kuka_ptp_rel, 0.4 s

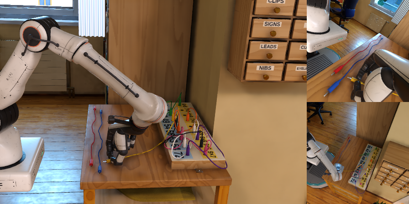R joints 22 26 97 -15 110 -167, 466 -102 778, -20 -7 -98, -31 95 0, 0, tips 25 53 154, 26 79 156, 9 64 89, -14 60 80, -31 60 73. Torso joints 332. Base. Camera 454 -1249 1438, 12 93 -35, 99 -11 5

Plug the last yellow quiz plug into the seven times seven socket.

PTP_REL {A1 -1.34, A2 -3.10, A3 -3.21, A4 0.03, A5 5.62, A6 1.04}
SET_thumb({thumb_x 0.1, thumb_y 2.2, thumb_z -1.3})
SET_index({index_x 0.3, index_y -1.5, index_z -0.9})
SET_ring({ring_x -0.4, ring_y 0.9, ring_z -0.8})
